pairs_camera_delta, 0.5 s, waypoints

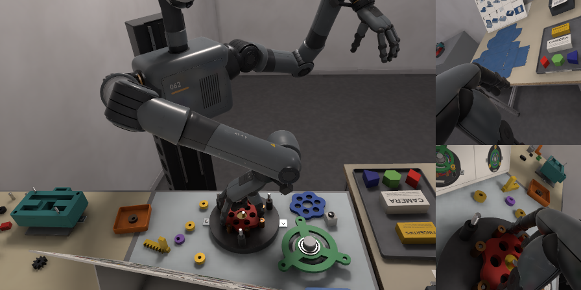R 67 189 795, 12 83 54, -99 8 10, 52, tips 10 3 124, 29 102 124, 6 40 64, -17 100 122. L 480 -291 957, 12 80 58, -53 -45 72, 96, tips 17 13 122, 29 -106 123, 6 -107 125, -18 -107 121. Base. Camera 663, -12 -80 -58

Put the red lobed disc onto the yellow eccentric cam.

R: position x=+0 y=+4 z=+3 grip=-14 thumb thumb_x=+3 thumb_y=+5 thumb_z=+1 index index_x=+0 index_y=-3 index_z=+1 middle middle_x=+0 middle_y=+0 middle_z=+0 ring ring_x=+1 ring_y=-3 ring_z=+1 | L: position x=+0 y=+0 z=+0 | base forward=+0 left=+0 turn_left=+0.0
